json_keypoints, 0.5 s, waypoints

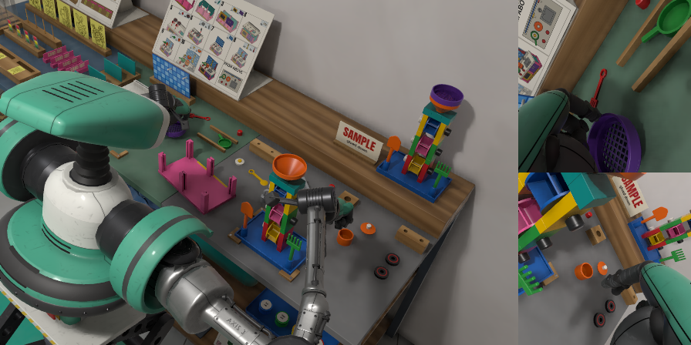R 432 -354 190, 7 -25 -96, 94 34 -2, 94, tips 15 -8 124, 24 101 126, 6 101 125, -10 40 66, -22 39 59. L 597 318 38, 1 35 -94, -100 1 -1, 51, tips 15 -4 125, 15 -96 127, 6 -44 64, -9 -41 57, -21 -41 52. Base. Camera -325 -649 1079, 61 41 -67, 63 -77 10
{"right": {"points": [423.8, -323.4, 305.9, 378.3, -373.0, 191.4, 485.6, -334.8, 188.9], "thumb": [15.1, -7.9, 123.9], "index": [24.0, 101.2, 125.8], "middle": [6.4, 100.8, 125.3], "ring": [-10.0, 40.2, 65.9], "little": [-21.7, 39.4, 59.1]}, "left": {"points": [595.2, 276.1, 150.2, 561.0, 318.3, 37.5, 632.1, 317.6, 38.1], "thumb": [15.2, -3.6, 124.9], "index": [14.8, -95.5, 126.7], "middle": [6.1, -43.9, 63.7], "ring": [-9.5, -41.2, 57.4], "little": [-21.4, -40.8, 52.1]}, "base": [0.0, 0.0, 0.000]}

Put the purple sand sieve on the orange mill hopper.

{"right": {"points": [423.6, -323.5, 305.9, 378.4, -373.1, 191.4, 485.3, -335.0, 188.9], "index": [23.9, 101.5, 125.5], "middle": [6.4, 100.9, 125.3], "ring": [-10.0, 40.3, 66.0], "little": [-21.5, 39.4, 59.1]}, "left": {"points": [569.4, 211.0, 237.7, 553.4, 258.6, 125.1, 608.0, 244.0, 125.3], "thumb": [15.2, -14.5, 124.8], "index": [15.0, -87.5, 128.1], "middle": [6.1, -44.8, 63.1], "ring": [-10.4, -42.1, 55.7], "little": [-21.1, -40.8, 52.0]}, "base": [0.0, -0.5, 0.000]}
